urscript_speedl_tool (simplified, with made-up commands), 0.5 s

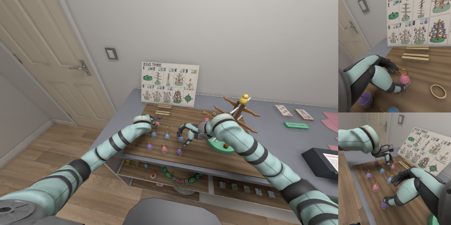R 53 443 276, -46 86 -21, -32 6 95, 40, tips 12 13 105, 20 65 106, 6 66 105. L -96 530 450, 41 86 29, 57 0 -82, 40, tips 13 -13 105, 20 -65 105, 6 -66 105. Base. Head 10 41. Camera 583, -1 70 71, 100 1 0

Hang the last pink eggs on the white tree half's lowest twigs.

right: speedl(in_tool([0.017, 0.074, 0.180, -0.06, 0.00, -0.08]), a=5)
right: rq_move(127)
right: set_thumb([0.000, 0.000, 0.000])
right: set_index([0.000, 0.000, 0.000])
right: set_middle([0.000, 0.000, 0.000])
left: speedl(in_tool([0.000, 0.000, 0.000, 0.00, 0.00, 0.00]), a=5)
left: rq_move(129)
left: set_thumb([0.000, 0.000, 0.000])
left: set_index([0.000, 0.000, 0.000])
left: set_middle([0.000, 0.000, 0.000])
set_base([0.000, 0.000, 0.000])
set_head([0.00, 0.00])
